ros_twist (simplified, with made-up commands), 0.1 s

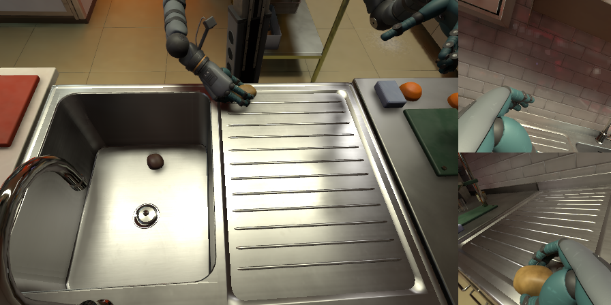R 258 -181 841, 7 77 -64, 100 -5 4, 44, tips 15 20 124, 24 77 126, 7 80 125, -10 40 60, -21 40 54. L 503 16 1121, 16 -88 -45, -96 -3 -29, 96, tips 15 12 123, 21 -106 124, 4 -106 125, -13 -107 122, -28 -104 102. Camera 760 -466 1410, -48 24 -85, 38 92 5

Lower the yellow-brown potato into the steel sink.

right_twist: {linear: {x: 0.012, y: -0.006, z: 0.019}, angular: {x: 0.00, y: 0.00, z: 0.00}}
right_gripper: {position: 0.029}
right_thumb: {thumb_x: 0.000, thumb_y: 0.000, thumb_z: 0.000}
right_index: {index_x: 0.000, index_y: 0.000, index_z: 0.000}
right_middle: {middle_x: 0.000, middle_y: 0.000, middle_z: 0.000}
right_ring: {ring_x: 0.001, ring_y: 0.009, ring_z: -0.016}
right_little: {little_x: -0.003, little_y: 0.008, little_z: -0.011}
left_twist: {linear: {x: 0.000, y: 0.000, z: 0.000}, angular: {x: 0.00, y: 0.00, z: 0.00}}
left_gripper: {position: 0.096}
left_thumb: {thumb_x: 0.000, thumb_y: 0.000, thumb_z: 0.000}
left_index: {index_x: 0.000, index_y: 0.000, index_z: 0.000}
left_middle: {middle_x: 0.000, middle_y: 0.000, middle_z: 0.000}
left_ring: {ring_x: 0.000, ring_y: 0.000, ring_z: 0.000}
left_little: {little_x: 0.000, little_y: 0.000, little_z: 0.000}
